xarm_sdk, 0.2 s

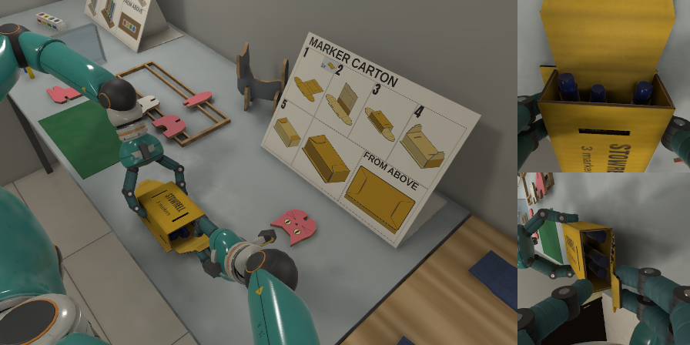R 381 -135 89, 7 82 -57, -8 -56 -82, 18, tips 0 -18 145, 12 17 147, -12 17 147. L 401 50 34, -8 -53 -84, 99 -13 -1, 80, tips 0 50 145, 12 -48 147, -12 -48 147. Base. Camera 158 -535 712, 47 52 -71, 74 -68 -1
right.set_servo_cartesian([381.0, -134.7, 89.1, -124.7, 1.5, -5.6])
right.set_gripper_position(122)
right.move_thumb(0.0, -17.8, 145.4)
right.move_index(11.5, 17.5, 146.6)
right.move_middle(-11.5, 17.4, 146.9)
left.set_servo_cartesian([400.8, 50.4, 34.0, -179.3, 32.6, 82.7])
left.set_gripper_position(542)
left.move_thumb(0.0, 49.6, 145.3)
left.move_index(11.5, -48.0, 147.0)
left.move_middle(-11.5, -47.6, 147.0)
base.move(0.0, 0.0, 0.0)

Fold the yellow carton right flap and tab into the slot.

right.set_servo_cartesian([380.5, -138.0, 93.3, -122.9, 1.3, -6.7])
right.set_gripper_position(0)
right.move_thumb(0.0, -5.5, 140.8)
right.move_index(11.5, 8.3, 143.1)
right.move_middle(-11.5, 7.4, 143.4)
left.set_servo_cartesian([400.8, 50.0, 33.2, -179.4, 32.5, 82.7])
left.set_gripper_position(441)
left.move_thumb(0.0, 33.8, 144.6)
left.move_index(11.5, -36.5, 146.8)
left.move_middle(-11.5, -35.1, 146.7)
